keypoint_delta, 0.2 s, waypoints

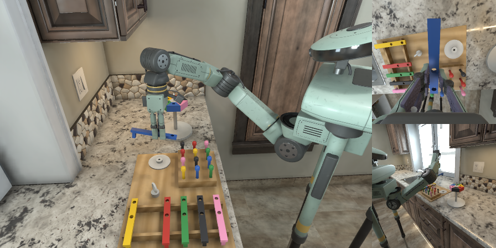R -101 439 666, -2 100 -9, 10 9 99, 19. Base. Camera 654, -1 52 85, 100 2 0

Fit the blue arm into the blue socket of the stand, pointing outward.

R505491532491499503502500481
